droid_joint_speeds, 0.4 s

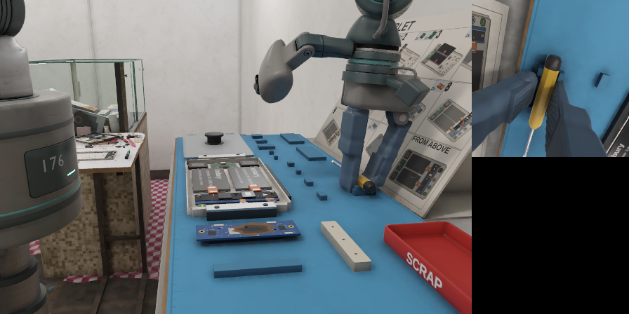R joints 8 61 61 -3 61 -118, 719 -113 32, -8 -3 -100, -93 -35 9, 17. Torso joints 246. Base. Camera 675 -642 203, -21 94 -26, 98 22 0

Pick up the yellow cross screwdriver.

[0.00, 0.01, -0.01, 0.00, 0.01, 0.00, 0.88, 0.000, 0.000, 0.000, 0.000]
